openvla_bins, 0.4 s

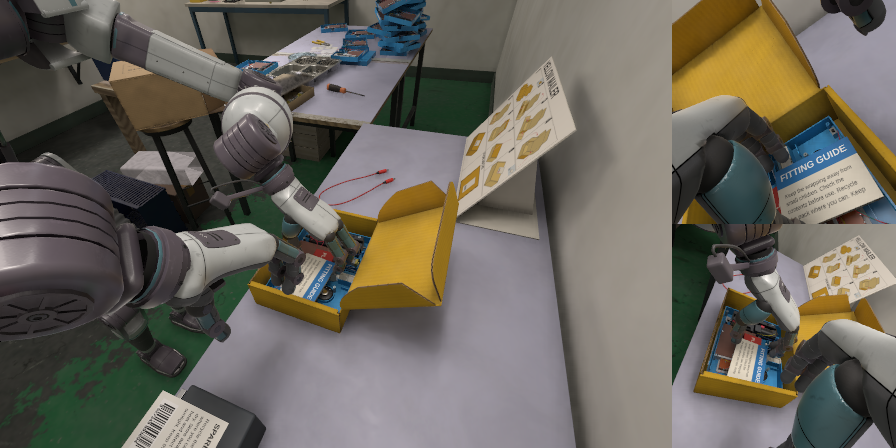R -113 106 411, 4 72 69, 66 -54 52, 80, tips 21 8 153, 30 108 155, 6 108 154. L -36 69 614, 5 71 70, -93 -22 29, 68, tips 22 -14 153, 30 -102 154, 5 -102 154. Base. Camera 533, -5 -72 -70

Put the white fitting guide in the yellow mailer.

128 128 128 128 128 128 171 128 128 128 128 128 128 128 128 128 128 102 103 128 128 128 147 128 128 128 128 128 128 128 128 128 128 128 128
